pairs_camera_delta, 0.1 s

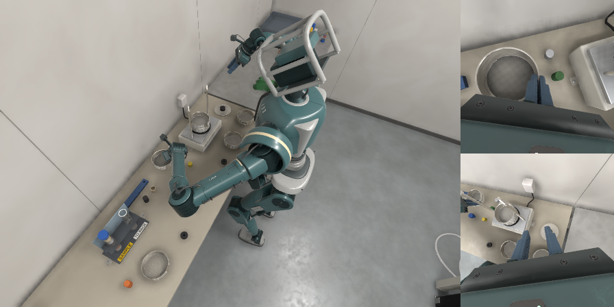R -1 -438 1251, -61 48 62, -3 -80 59, 30. L -299 4 1233, -35 9 93, 83 -43 36, 4. Base. Camera 1085, 4 -59 -81

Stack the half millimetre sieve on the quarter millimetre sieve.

R: position x=+7 y=-10 z=+5 rotation rx=-0.1 ry=+0.9 rz=+1.0 | L: position x=+11 y=-36 z=-40 rotation rx=-0.1 ry=+0.0 rz=+0.1 grip=-4 | base forward=+0 left=+0 turn_left=+0.0
